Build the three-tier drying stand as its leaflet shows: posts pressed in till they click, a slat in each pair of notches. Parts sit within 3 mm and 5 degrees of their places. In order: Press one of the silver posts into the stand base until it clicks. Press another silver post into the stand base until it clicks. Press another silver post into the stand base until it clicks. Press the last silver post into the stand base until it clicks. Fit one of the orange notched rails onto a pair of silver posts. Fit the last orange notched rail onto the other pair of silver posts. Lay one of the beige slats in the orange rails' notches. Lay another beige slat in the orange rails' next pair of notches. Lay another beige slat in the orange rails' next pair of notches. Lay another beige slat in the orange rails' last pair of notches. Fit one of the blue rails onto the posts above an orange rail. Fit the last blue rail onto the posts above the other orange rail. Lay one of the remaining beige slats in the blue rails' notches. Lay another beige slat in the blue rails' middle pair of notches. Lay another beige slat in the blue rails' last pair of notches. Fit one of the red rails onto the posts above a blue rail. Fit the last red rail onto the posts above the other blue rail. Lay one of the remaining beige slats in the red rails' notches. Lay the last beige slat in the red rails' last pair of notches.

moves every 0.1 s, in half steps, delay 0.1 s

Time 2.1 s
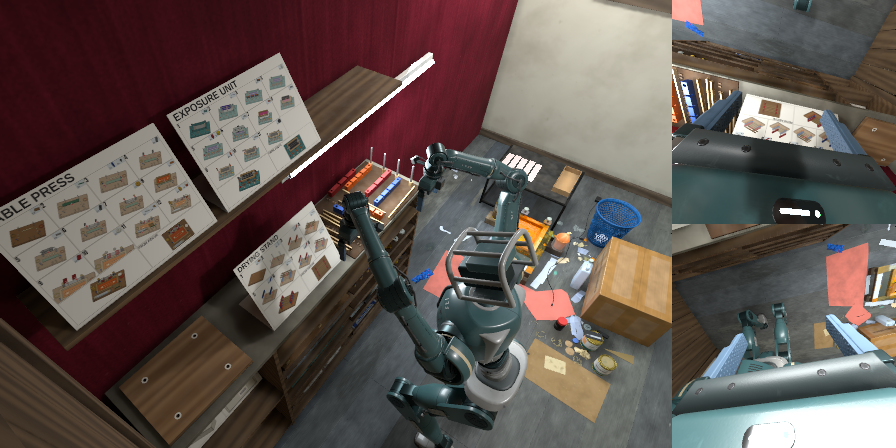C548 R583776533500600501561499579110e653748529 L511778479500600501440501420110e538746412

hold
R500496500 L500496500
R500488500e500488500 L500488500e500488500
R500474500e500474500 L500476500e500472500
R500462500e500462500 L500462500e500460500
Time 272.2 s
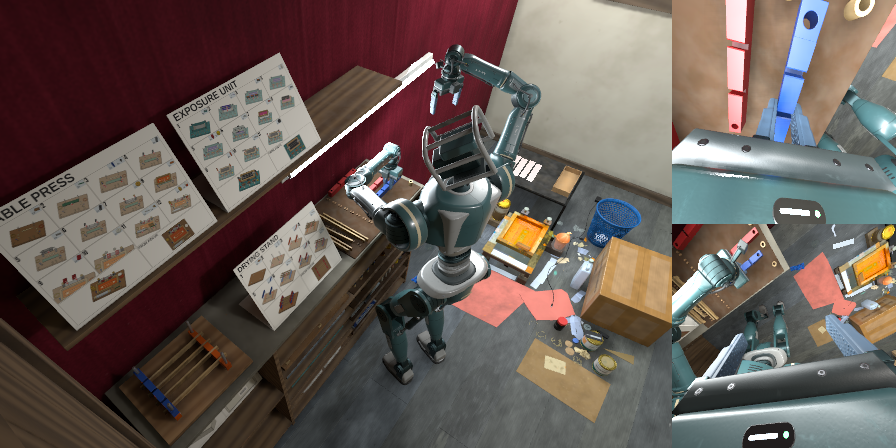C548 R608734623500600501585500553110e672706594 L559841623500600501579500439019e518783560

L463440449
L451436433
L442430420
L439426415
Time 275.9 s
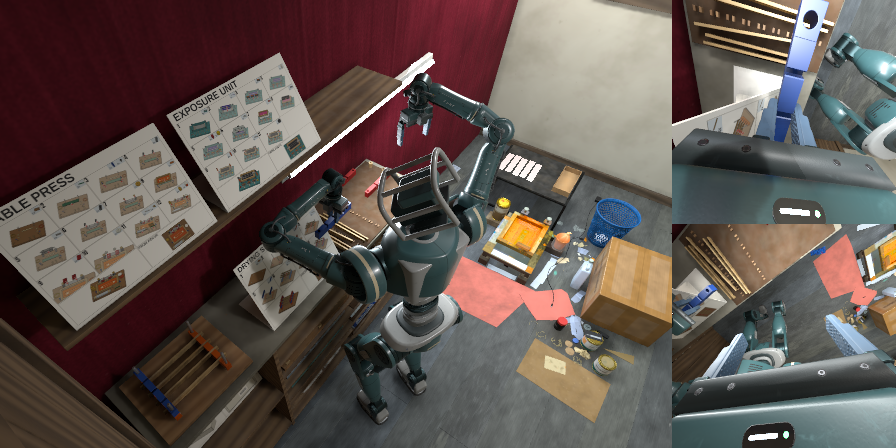C548 R569734571500600501585499552110e633707542 L494804534501600501579500439019e445763478

B492520500
B494516500
B495512500
B497508500
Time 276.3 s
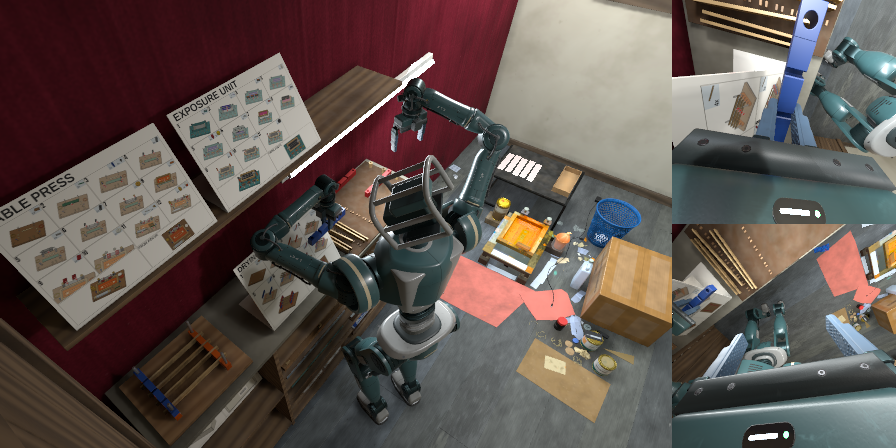C548 R563734563500600501585499552110e627707535 L488804526501600501579500439019e439763471

hold
hold
hold
hold
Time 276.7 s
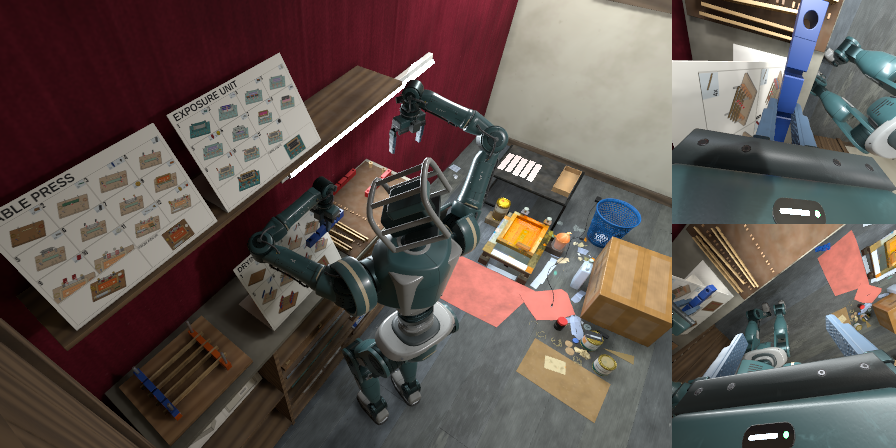C548 R562734562500600501585499552110e626707533 L487804525501600501579500439019e438763469

hold
L489500486
L477500470
L458500448
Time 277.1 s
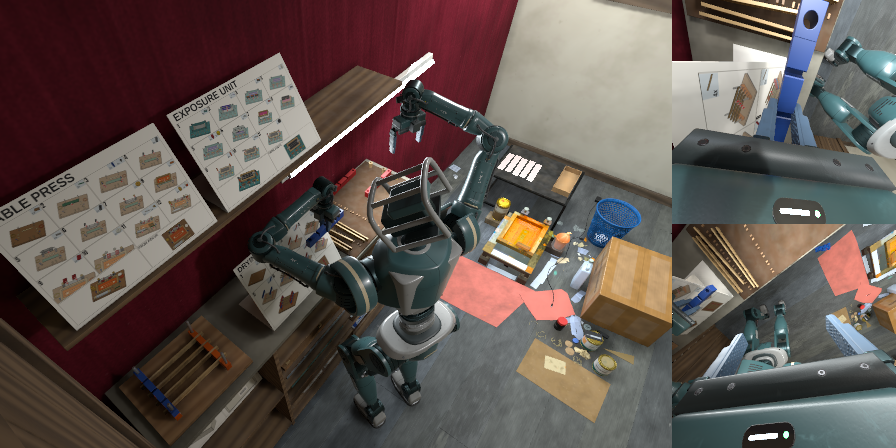C548 R562734562500600501585500552110e626707533 L486804524501600501579500439019e438763468

L443500426
L429500407
L420500396
L415500391
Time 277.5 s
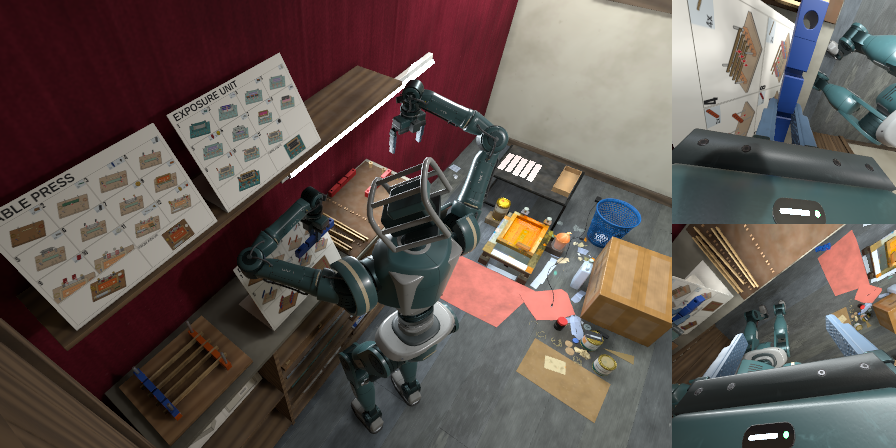C548 R562734562500600501585500552110e626707533 L475804509501600501579500439019e431765450

L415500389
L415500389
L415500389
L415500391
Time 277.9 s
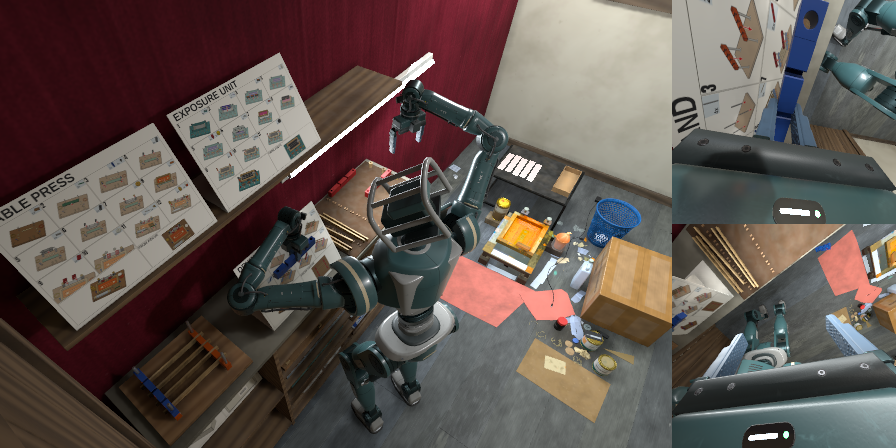C548 R562734562500600500585500552110e626707533 L457804486501600501579500439019e429767418

L415500391
L415500391
L416498393e563498401
L413498392e562504415
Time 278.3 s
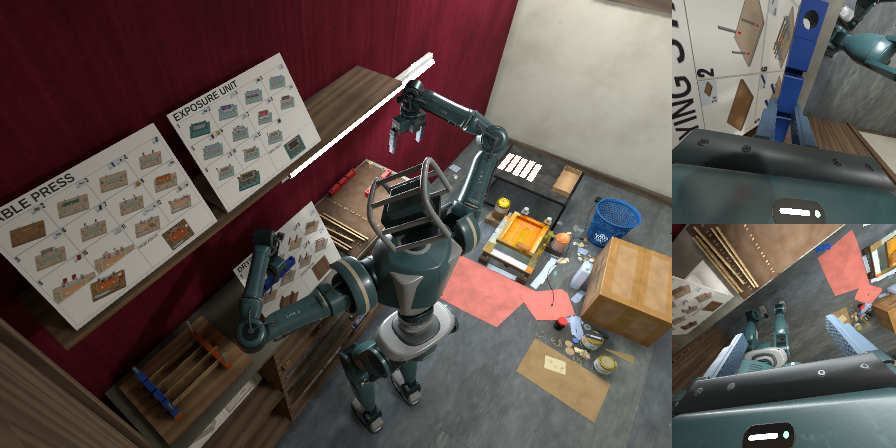C548 R562734562500600501585500552110e626707533 L440804463501600501579500439019e440766390

L413500392e561506430
L413500392e554502446
L414500396498498500500e541502461
L417500407498490500500
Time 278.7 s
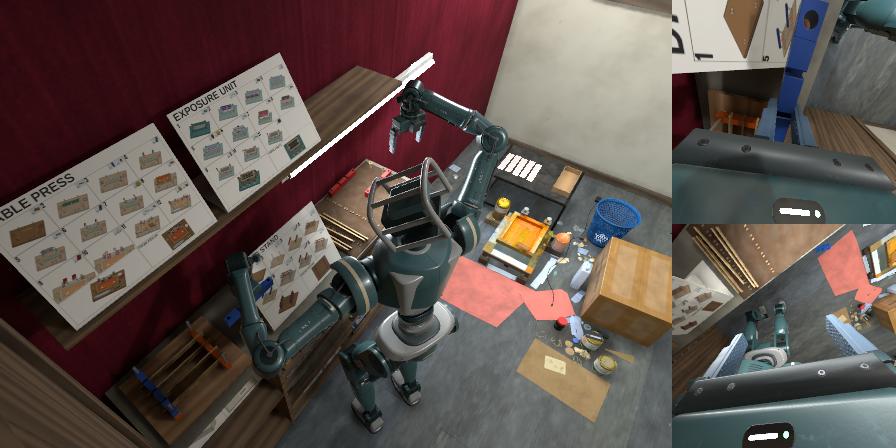C548 R562734562500600501585500552110e626707533 L422804440501600501579500439019e453767374

L422502423500478500500
L437502446498462500500
L455500471498448500500
L465502491498442502500
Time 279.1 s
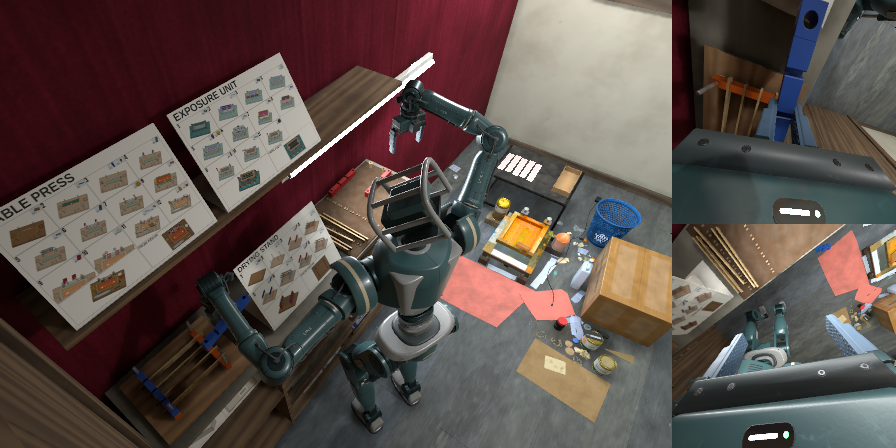C548 R562734562500600501585499552110e626707533 L406805423501600501587499452019e457766371

L472504502498442502500e483504514
L475506507500442500500
L475508507500442500500
L477514507500442500500
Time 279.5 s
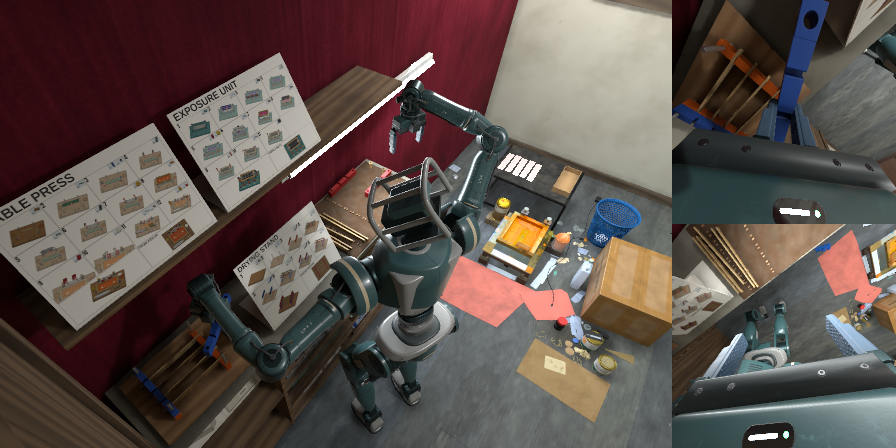C548 R562734562500600501585500552110e626707533 L400806422501600500600499492019e454767373

L477518507498442500500
L477522509500442500500
L477524509500442500500
L479526507500442502500
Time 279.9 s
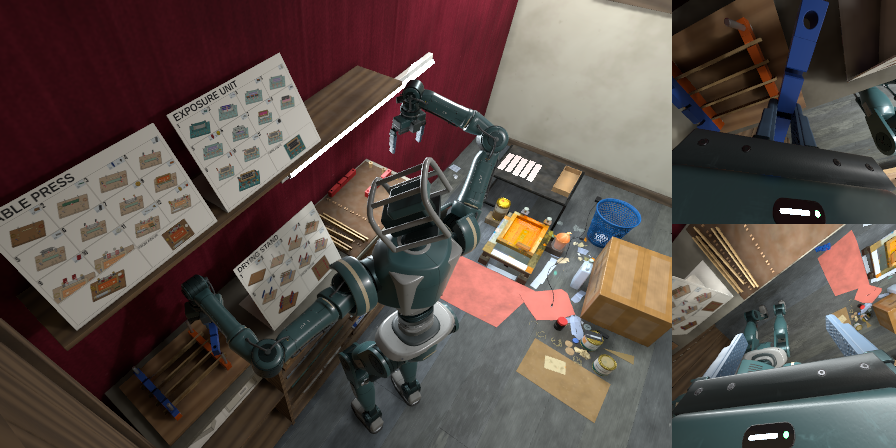C548 R562734562500600501585499552110e626707533 L395809423501600500594499534019e451766376

L481526506498444502500
L484522503498448500500e490508508
L488516503500458500500
L489518504500474500500
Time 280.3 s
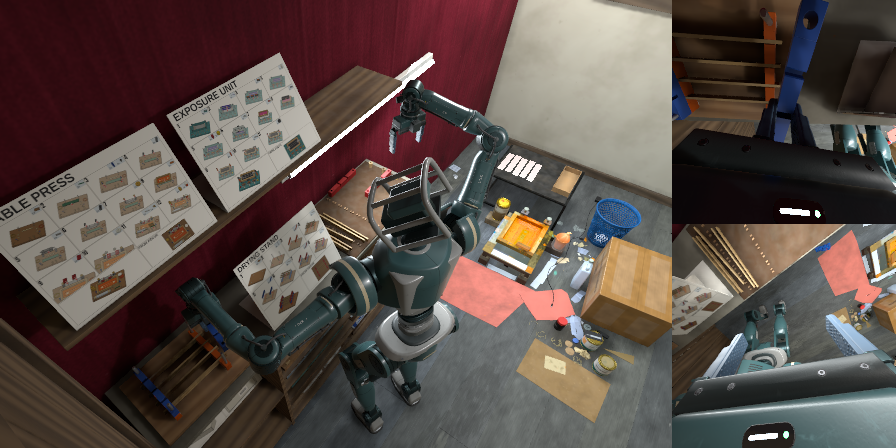C548 R562734562500600501585499552110e626707533 L391815425500600500573500569019e449766378

L490520502500488500500
L494514501
hold
L500500500
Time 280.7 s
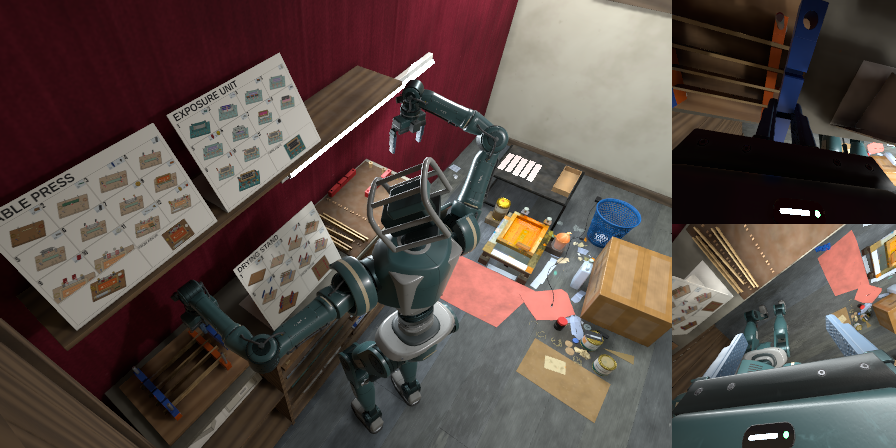C548 R562734562500600501585499552110e626707533 L389818425500600500563500577019e448767379

hold
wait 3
L490500490
L480502482498500500500
L477506478
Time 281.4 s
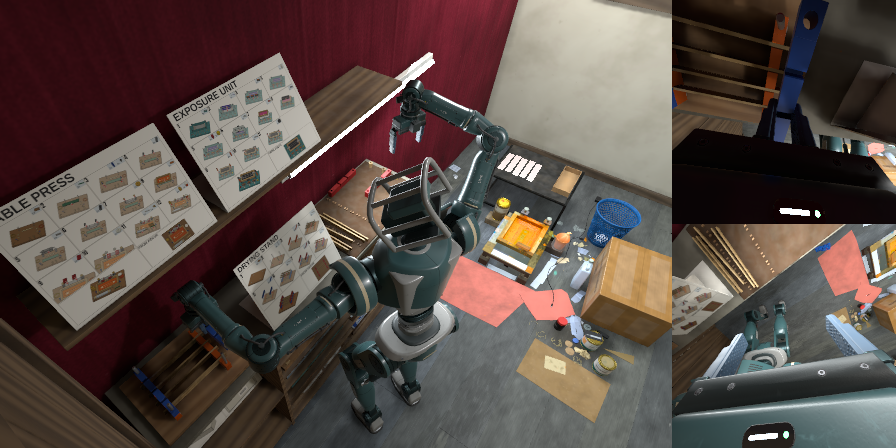C548 R562734562500600501585500552110e626707533 L388818424500600500563500577019e448766379

L480510482498500502500
L489514488
L497518495
L500524498
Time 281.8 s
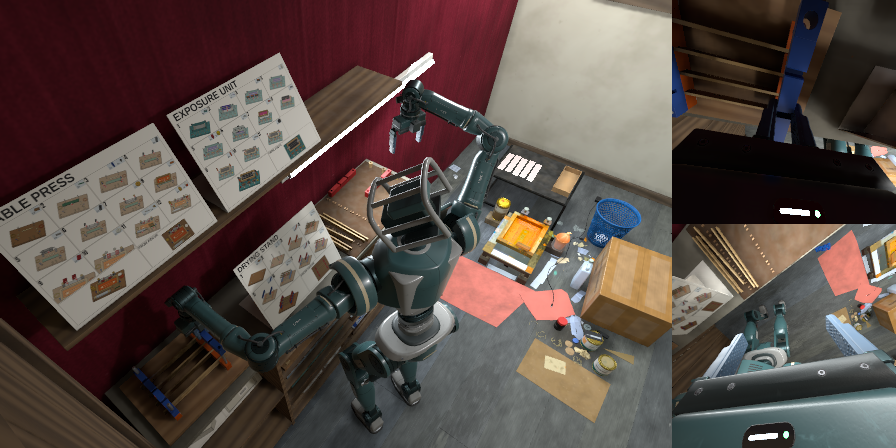C548 R562734562500600501585499552110e626707533 L384820421499600499563501577019e447766380

L498532500
L498544502
L500552502
L500554502
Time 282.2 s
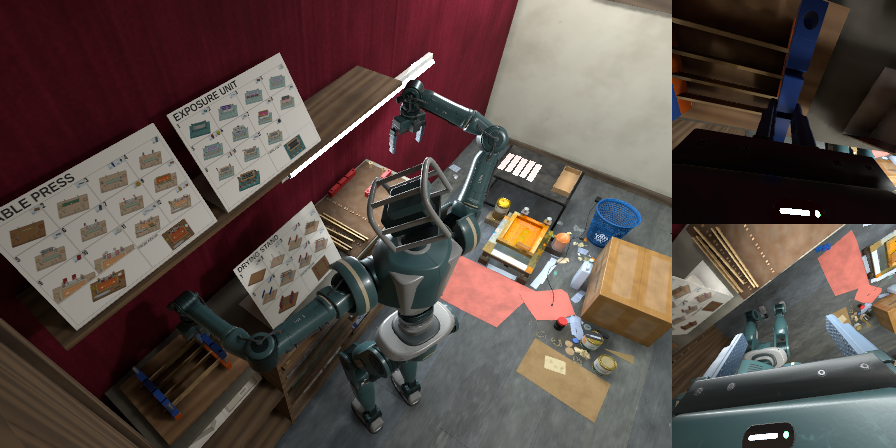C548 R562734562500600501585500552110e626707533 L384827420499600499563501577019e447766380

L498550500
L498538500
L498526502
hold
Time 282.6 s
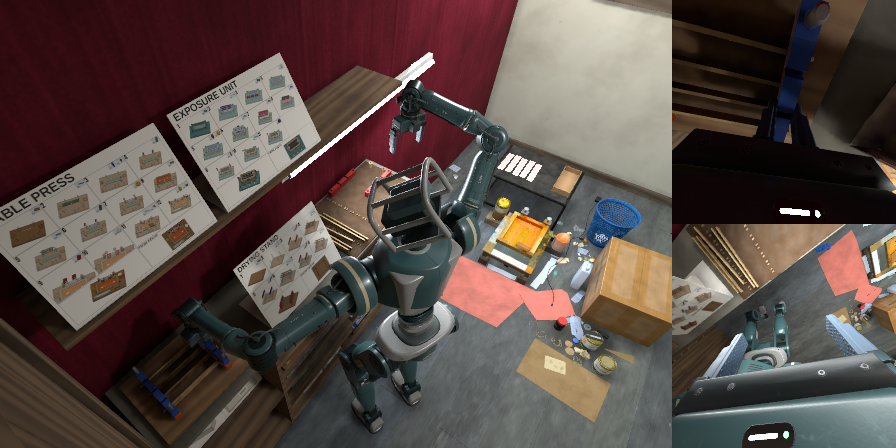C548 R562734562500600501585500552110e626707533 L384837420499600499563501577019e446766381

L498504502
hold
hold
L498500500500500500514
hold
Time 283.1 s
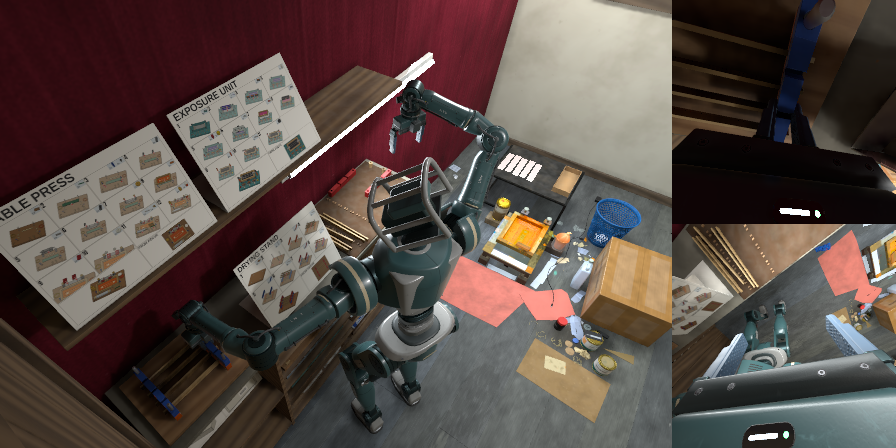C548 R562734562500600501585500552110e626707533 L384839420499600499563502577019e446766381

L500498500
L502498500
hold
hold
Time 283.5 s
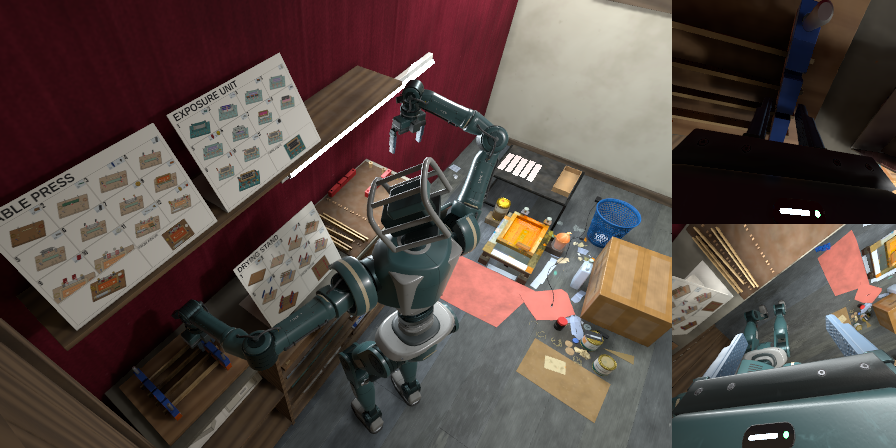C548 R562734562500600501585500552110e626707533 L384839420499600499563502577033e446766381

hold
hold
L500482500
L502462500
L507438503e508504488
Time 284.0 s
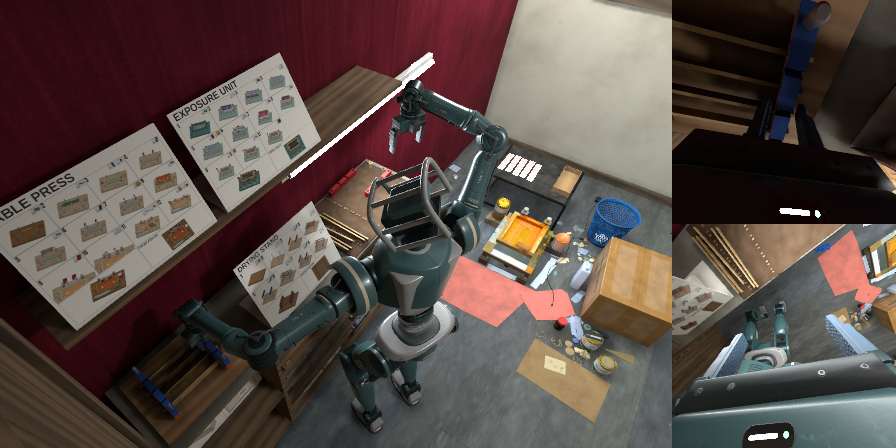C548 R562734562500600501585499552110e626707533 L384836420499600499563501577033e446766381

L518424508500500500495
L548432524500506500500
L582450540500510498497
L605460553500514498500
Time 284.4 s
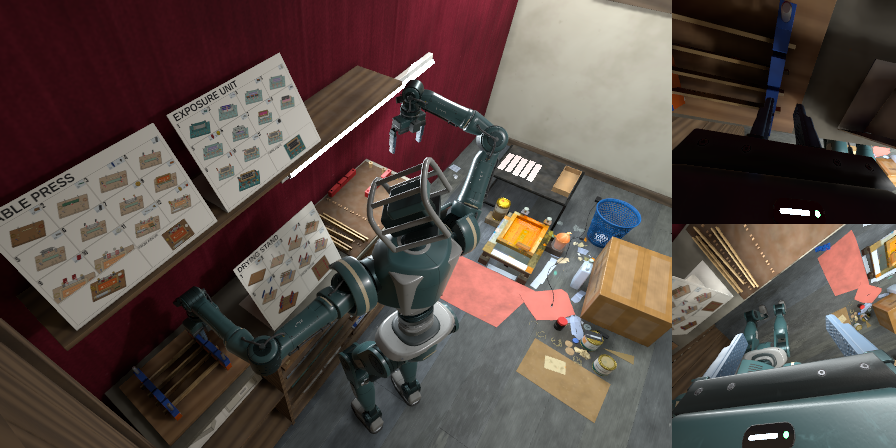C548 R562734562500600501585499552110e626707533 L391823424499600499565501576025e449766378

L617462559500514498500e524502477
L619460567500514500500e512504489
L614460576500512500500e493506506
L607470588500512498500
